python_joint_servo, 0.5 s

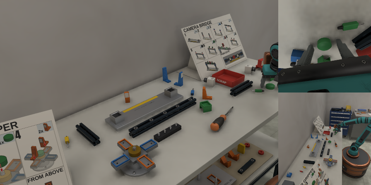R joints 19 -21 136 -13 46 33, 451 -171 18, 28 -26 -92, 69 72 0, 66. Camera -116 944 620, 75 -47 -47, -57 -81 -9
arm.servo_j([0.329, -0.368, 2.366, -0.226, 0.797, 0.568])
arm.gripper.move(0.066)

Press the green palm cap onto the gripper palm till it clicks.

arm.servo_j([0.326, -0.368, 2.369, -0.232, 0.792, 0.575])
arm.gripper.move(0.000)
